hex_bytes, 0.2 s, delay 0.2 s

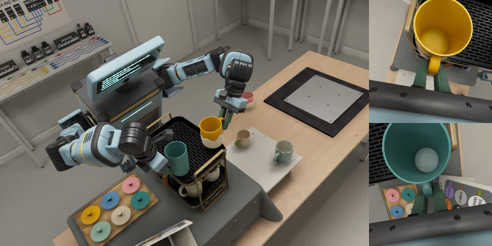R -187 722 530, 19 97 16, 68 -1 -74, 12. L 22 732 716, -37 86 -34, -68 0 74, 14. Base. Camera 1237, -11 69 71, 99 16 0

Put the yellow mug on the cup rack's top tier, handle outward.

8437FF899800800800FF081E8058AD800800800FF4800800800
